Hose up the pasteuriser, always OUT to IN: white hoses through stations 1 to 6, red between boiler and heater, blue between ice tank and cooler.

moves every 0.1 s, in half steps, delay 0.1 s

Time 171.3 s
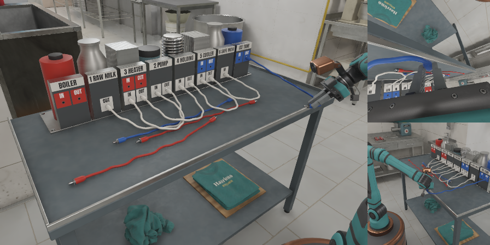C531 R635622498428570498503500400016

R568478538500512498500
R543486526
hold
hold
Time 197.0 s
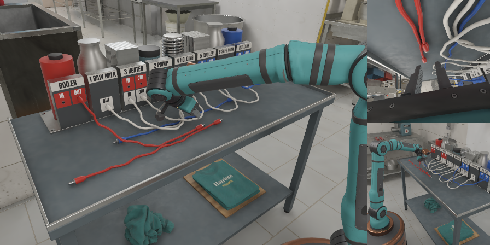C531 R513622474550571550429500571028

hold
hold
R510514507
R519532519500502498500
R523552525500504498500
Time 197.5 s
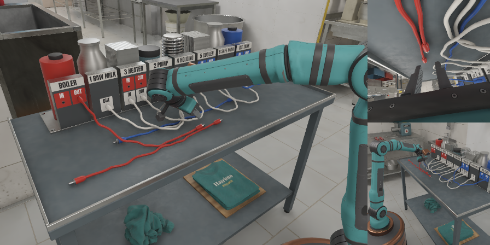C531 R514625475550571550429500571028

R521560523
R515558515
R511546509502502500500
R500528508
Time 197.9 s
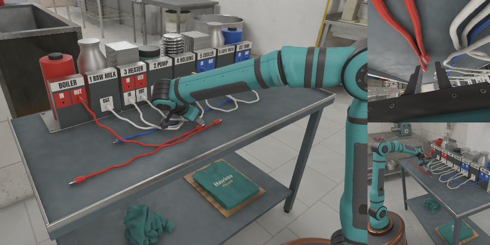C531 R517635479552570549431501572028

R493512510
R489502511
R490500509
R496506504
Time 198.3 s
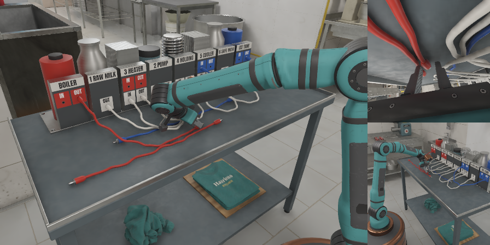C531 R515637481552570549431500573028

R500512502
R502512500
R502510498
R502510500500500502472
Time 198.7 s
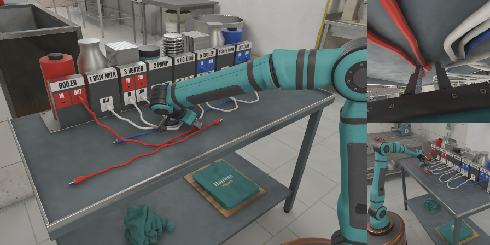C531 R515638481552570549431501572028

hold
R502506500
hold
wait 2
R498488500
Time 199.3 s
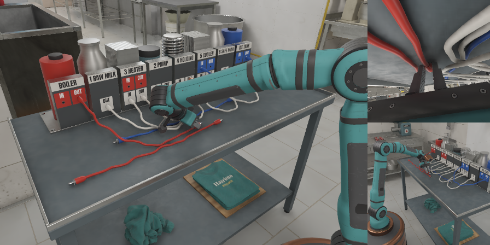C531 R515639481552570549431500573016

R492468498498498502500
R480440499498488502500
R468420500500476500500
R448412505500462500500
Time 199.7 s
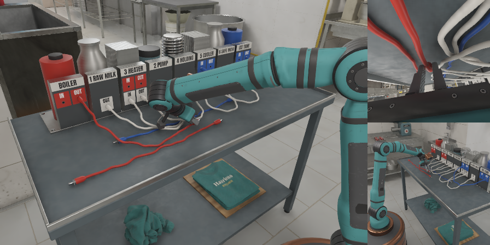C531 R512631481549571551427501568016

R434414510500450500500
R425424514500444502500
R423432516502442502500
R421444516502442502500
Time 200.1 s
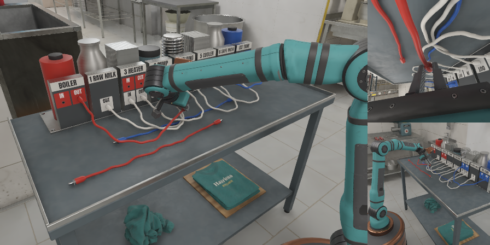C531 R499618484531571563410501543016

R419452519500442502500
R419462521500442502500
R419468522500442502500
R419474524500442502500
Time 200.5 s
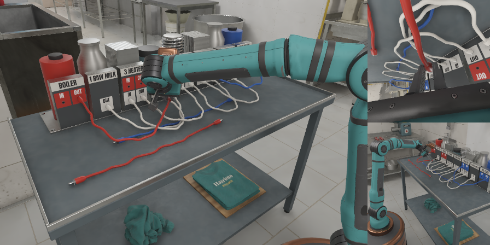C531 R485611487507571570400501509016

R419480526498442502500
R418486531498440502500
R418490533500440504500
R420498536500442504500
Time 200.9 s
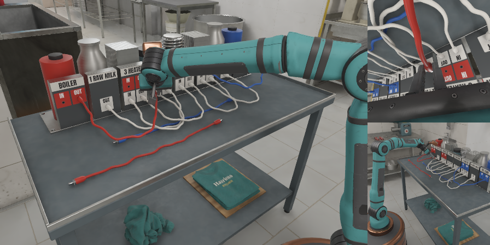C531 R470609492483572568403501474016

R420504540500444502500
R426510544500448502500
R434514546500456502500
R450512543500472502500
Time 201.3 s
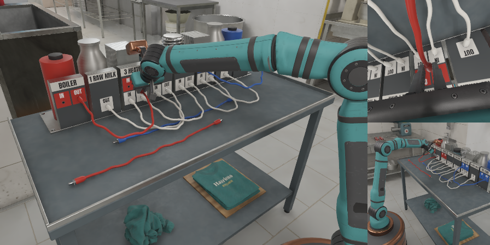C531 R457610500462571559416501445016

R464510538
R479504525
hold
hold
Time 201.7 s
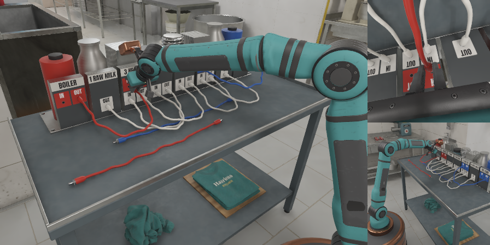C531 R451612505459572557419501441016

R502496498
hold
hold
hold
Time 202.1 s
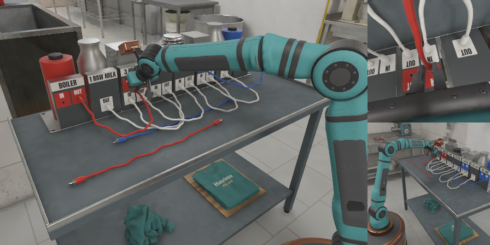C531 R451612505459571557419501441016

hold
R498496504498500502500
R495494510
R493496512
R493496512
R493498510
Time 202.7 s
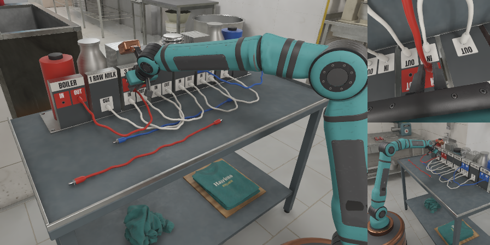C531 R450612507458572556419499441016

R493496510
R493496512
R491496513
R489496517502500502500
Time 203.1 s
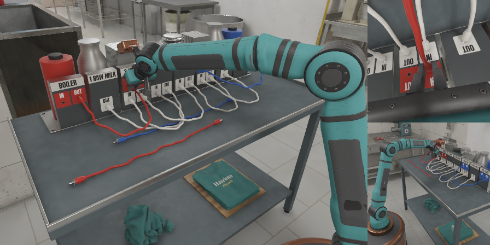C531 R449612509459572556419500441016

R487498519
R487498519504500504500
R483498523
R483498525506500506500
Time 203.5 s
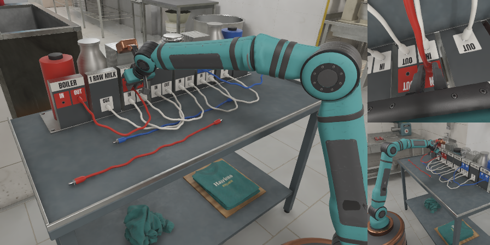C531 R448612510459572556419500441016

R483500523
hold
R489498517
R498496504504500504500
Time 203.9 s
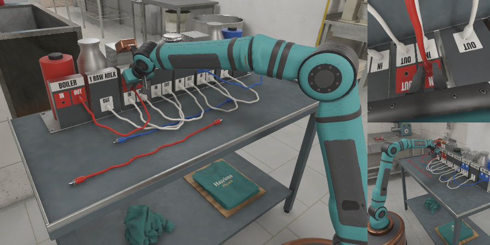C531 R447612511459572556419499441016

R508496494502500502500
R510496491
hold
hold
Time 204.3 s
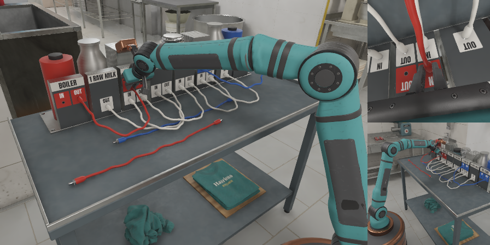C531 R447612511458571556419499441016

hold
R504494498500500500500 B500500500
hold
hold
hold
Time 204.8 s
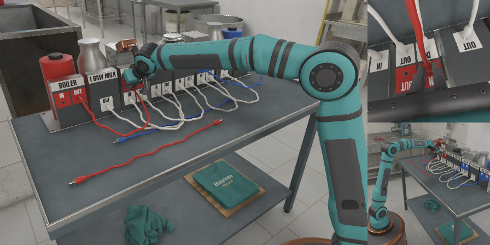C531 R447612511458571556420499440016

R502496498500500500500
hold
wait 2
R502496498500500500512
hold
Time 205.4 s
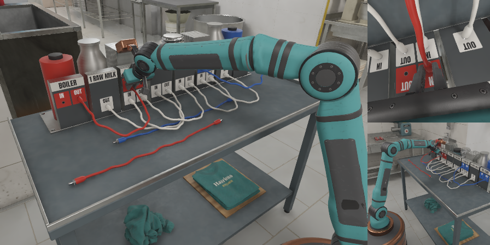C531 R447612511458571556420499440028

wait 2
R506494496
R517480487500502500500
R531466478500504498500
R552456467500510500500
